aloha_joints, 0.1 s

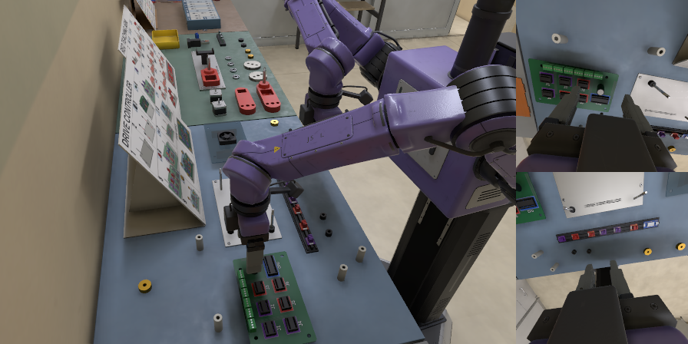R joints 132 33 73 123 -27 -95 114, 342 -59 182, 0 -1 -100, -7 -100 1, 30. L joints 134 5 29 84 -9 -69 46, 555 105 98, 0 -1 -100, -10 -99 1, 78. Torso joints 657. Base. Camera 707 562 696, -26 -72 -64, -95 32 3
[2.346, 0.091, 0.503, 1.461, -0.148, -1.202, 0.801, 0.83, 2.309, 0.579, 1.272, 2.145, -0.477, -1.658, 1.985, 0.32, 0.657, 0.000, 0.000, 0.000]

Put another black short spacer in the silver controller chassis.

[2.370, 0.207, 0.426, 1.576, -0.237, -1.115, 0.718, 0.83, 2.196, 0.431, 1.231, 2.161, -0.688, -1.466, 2.067, 0.32, 0.656, 0.000, 0.000, 0.000]
